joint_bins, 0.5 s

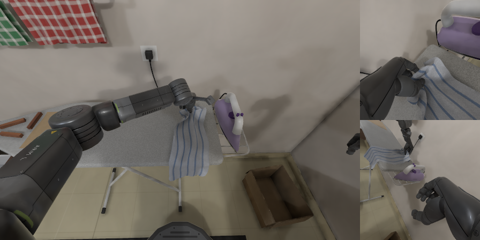R joints 104 117 -102 105 129 -62 -63, 281 -499 1081, 20 17 -96, 74 62 27, 29, tips 15 25 125, 21 69 125, 4 69 125, -12 69 122, -28 71 109. L joints 70 9 -82 72 41 -63 53, 580 -45 951, 2 0 -100, -96 28 -1, 0, tips 20 -52 120, 22 -65 125, 5 -41 121, -12 -51 122, -28 -53 109. Torso joints 384. Base. Head 0 49. Camera 69 -3 1478, 66 0 -75, 0 -100 0

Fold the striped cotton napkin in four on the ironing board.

128 128 128 128 128 128 128 78 128 128 128 128 128 128 128 128 128 128 128 128 128 128 128 121 111 128 91 110 139 143 0 128 128 128 128 128 128 128 128 128 128 128 128 128 128 128 128 128 128 128 128 128
